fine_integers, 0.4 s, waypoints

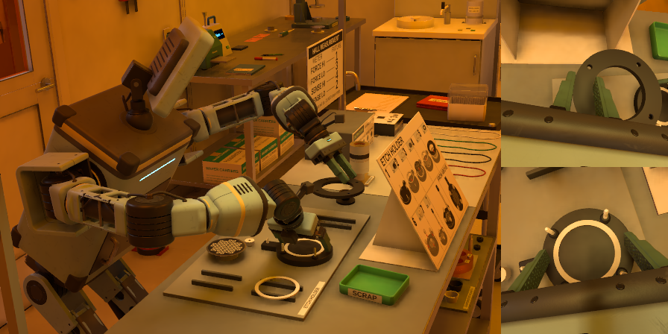R 572 16 43, 2 62 -79, 100 -3 0, 110. L 611 241 139, 69 -17 -70, -23 -97 1, 27. Base. Camera 1175 -1488 832, -42 84 -34, 90 43 -5
57233,1555,4254,-18720,-18140,-6494,11000,61085,24068,13861,27957,-3201,11656,2747,0,0,0

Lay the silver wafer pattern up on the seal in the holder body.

55093,502,7430,-18461,-18046,-6629,11000,61044,24050,13868,27941,-3190,11656,2158,-23,-15,-1
